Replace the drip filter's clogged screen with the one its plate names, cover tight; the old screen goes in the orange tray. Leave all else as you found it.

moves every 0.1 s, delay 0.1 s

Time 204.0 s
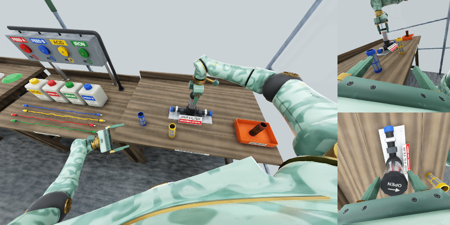C553 R538626370500600501503501400073e587558317 L440643319594507533527543414110e414605242

R500499499501447499500
R500500499501446500500
R500500500500446500500
R501499500500446499500
R500499500500446500500
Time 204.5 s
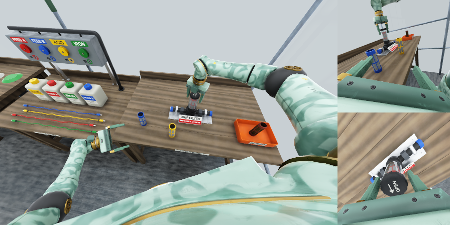C553 R538626370500600500587500451073e587554318 L440643319594507533527543414110e414605242

R500499499500446500500
R500499499501446500500
R500499499501446499500
R500499500500446499500
R500500500500446500500
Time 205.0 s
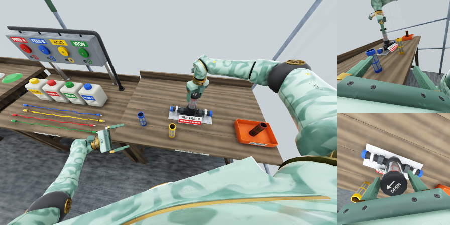C553 R538626370500600501586499551073e586550319 L440643319594507533527543414110e414605242

R500499500500446500500
R500499499500446500500
R500499499500446500500
R500499500501446500500
R500500500501446499500
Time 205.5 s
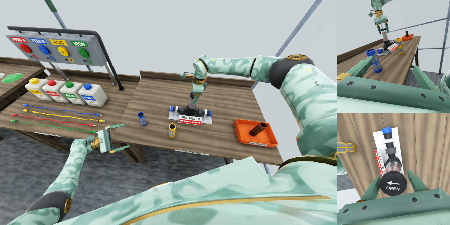C553 R538626370500600500500500600073e586547320 L440643319594507533527543414110e414605242

R500500500500446499500
R500499499500450500500
R500499499500455500500
R500499500500465499500
R500499500500476500500
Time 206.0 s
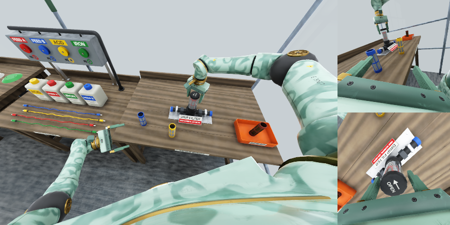C553 R538626370500600501419499559073e585544321 L440643319594507533527543414110e414605242

R500500499500488500500
hold
R500499500500500500500
R500499500
R500500500500501500481
R501500499500508500500
